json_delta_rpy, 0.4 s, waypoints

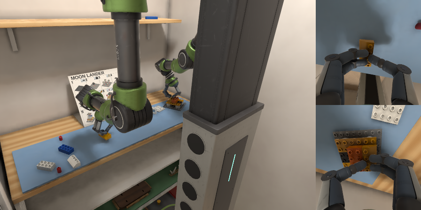R 519 -395 63, -4 -1 -100, 89 46 -4, 5, tips 0 -12 127, 12 10 130, -12 10 129. L 411 156 54, 1 0 -100, 17 -99 0, 0, tips 0 8 130, 12 -8 131, -12 -8 131. Base. Camera -394 500 626, 69 -58 -44, -64 -77 3

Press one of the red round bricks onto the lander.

{"right": {"position": {"x": 4.9, "y": 49.3, "z": 22.5}, "rotation": {"roll": 0.0, "pitch": -4.4, "yaw": 8.0}, "grip": 0.17, "thumb": {"thumb_x": 0.0, "thumb_y": -7.5, "thumb_z": 2.1}, "index": {"index_x": 0.0, "index_y": 9.6, "index_z": 0.9}, "middle": {"middle_x": 0.0, "middle_y": 9.8, "middle_z": 1.0}}, "left": {"position": {"x": -49.7, "y": 14.9, "z": 18.9}, "rotation": {"roll": -0.3, "pitch": 0.3, "yaw": -26.8}, "thumb": {"thumb_x": 0.0, "thumb_y": -6.3, "thumb_z": -4.2}, "index": {"index_x": 0.0, "index_y": 3.8, "index_z": -2.2}, "middle": {"middle_x": 0.0, "middle_y": 4.9, "middle_z": -2.9}}, "base": {"forward": -0.2, "left": 0.0, "turn_left": 0.0}}
